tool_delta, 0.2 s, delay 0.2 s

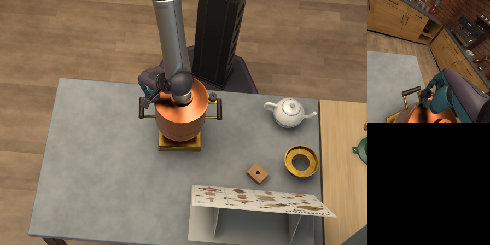R -61 1507 816, -1 100 -1, -67 0 74, 10, tips 14 28 124, 16 63 125, 7 44 64, -10 40 57, -21 40 52. Base. Camera 2571, 3 90 43, 100 -3 0

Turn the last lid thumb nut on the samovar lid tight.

R499500501500500605490t504517496i501489497m500501499r500502499l500500500 B500500500
